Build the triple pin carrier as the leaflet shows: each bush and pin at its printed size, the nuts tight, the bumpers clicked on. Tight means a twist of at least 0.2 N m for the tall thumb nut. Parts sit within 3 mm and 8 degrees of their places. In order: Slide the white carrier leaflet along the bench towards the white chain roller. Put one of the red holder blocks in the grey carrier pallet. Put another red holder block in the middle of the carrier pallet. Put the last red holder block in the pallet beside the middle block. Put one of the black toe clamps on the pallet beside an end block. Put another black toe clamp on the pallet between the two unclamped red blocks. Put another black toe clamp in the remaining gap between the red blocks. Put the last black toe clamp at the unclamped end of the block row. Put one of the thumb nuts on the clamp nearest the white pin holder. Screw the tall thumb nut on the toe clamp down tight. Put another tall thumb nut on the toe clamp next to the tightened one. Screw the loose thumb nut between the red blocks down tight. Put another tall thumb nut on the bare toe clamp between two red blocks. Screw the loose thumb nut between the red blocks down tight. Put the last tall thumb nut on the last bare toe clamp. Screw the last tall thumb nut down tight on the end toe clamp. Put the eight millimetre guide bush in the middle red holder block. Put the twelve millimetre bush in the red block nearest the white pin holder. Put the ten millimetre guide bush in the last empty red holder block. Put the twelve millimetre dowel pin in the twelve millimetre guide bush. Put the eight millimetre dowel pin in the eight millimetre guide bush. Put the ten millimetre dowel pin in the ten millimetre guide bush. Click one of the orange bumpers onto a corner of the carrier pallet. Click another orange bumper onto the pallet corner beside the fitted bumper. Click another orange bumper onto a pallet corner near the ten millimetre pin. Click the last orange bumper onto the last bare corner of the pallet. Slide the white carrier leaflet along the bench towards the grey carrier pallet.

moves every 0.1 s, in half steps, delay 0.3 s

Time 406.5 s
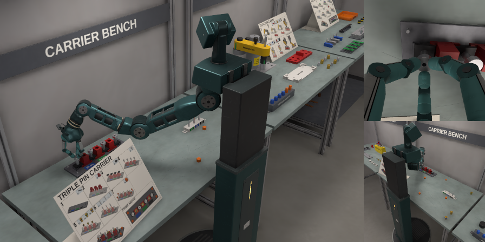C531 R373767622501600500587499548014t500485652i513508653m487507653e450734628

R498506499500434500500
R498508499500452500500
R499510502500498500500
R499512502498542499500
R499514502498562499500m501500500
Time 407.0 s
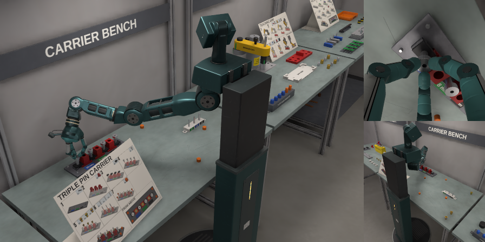C531 R373767622500600500530500595014t500485652i514508653m486508653e444719633

R500516500500580500500
R500514500503596499500
R500512500501602498500t500499500
R498506499500594500500
R498500499500528500500i499500500
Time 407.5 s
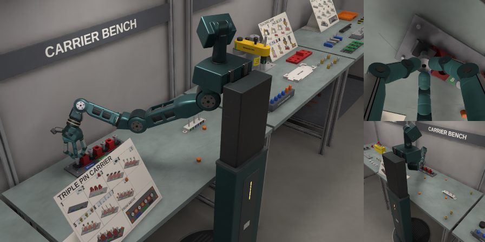C531 R373767623500600500571500570014t500485653i513508652m487508652e447728632

R500496500502448501500
R499494502501408503500
R497496501499402502500
R500500500497414501500
R500506500497430501500
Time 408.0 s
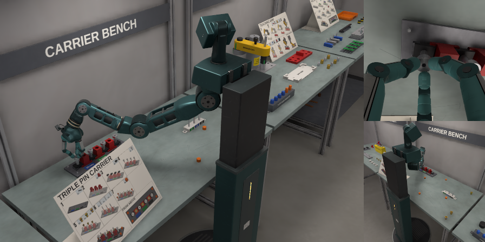C531 R373767622501600501582499557014t500484652i513508652m487508652e449733629

R497510501500438500500
R497510501500472500500t500501500
R500512500500524500500
R500514500500556500500i501500500
R500516500500572500500
